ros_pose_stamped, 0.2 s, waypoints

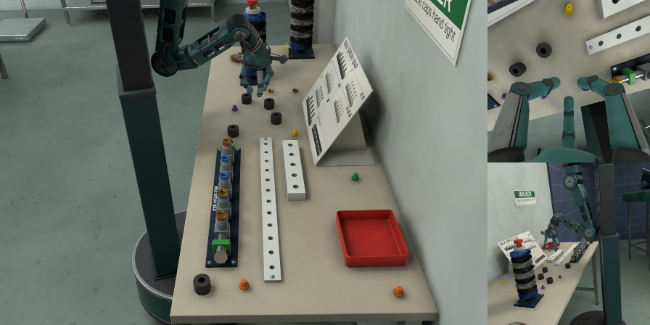R 276 -32 160, 0 0 -100, -91 -41 0, 34, tips 0 -25 152, 21 12 152, -22 13 153. Base. Camera -111 -1436 895, 19 79 -58, 97 -25 -3
pose: {position: {x: 0.2764, y: -0.0316, z: 0.1598}, orientation: {x: 0.839, y: -0.545, z: 0.003, w: 0.000}}
gripper: {position: 0.0335}
thumb: {thumb_x: 0.0000, thumb_y: -0.0250, thumb_z: 0.1523}
index: {index_x: 0.0214, index_y: 0.0124, index_z: 0.1524}
middle: {middle_x: -0.0221, middle_y: 0.0127, middle_z: 0.1526}
base: {forward: 0.0000, left: 0.0000, turn_left: 0.000}

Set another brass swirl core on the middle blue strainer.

pose: {position: {x: 0.2920, y: -0.0232, z: 0.1669}, orientation: {x: 0.858, y: -0.513, z: -0.014, w: -0.002}}
gripper: {position: 0.0333}
index: {index_x: 0.0215, index_y: 0.0121, index_z: 0.1523}
middle: {middle_x: -0.0221, middle_y: 0.0129, middle_z: 0.1526}
base: {forward: -0.0001, left: 0.0000, turn_left: 0.001}
